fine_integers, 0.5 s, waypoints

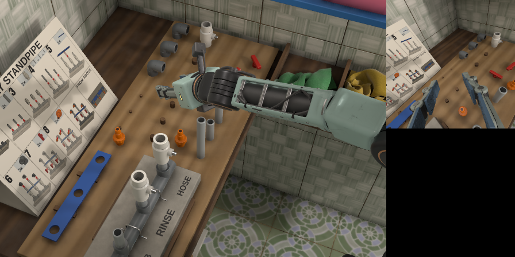R 690 30 235, 73 -25 -64, -32 -95 0, 56. Base. Camera 95 672 1156, 40 -48 -78, -77 -64 0
68969,3036,23533,26871,-4459,12558,5556,0,0,0

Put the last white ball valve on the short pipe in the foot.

76625,-14704,18083,26474,-4269,13281,5556,-1,3,1
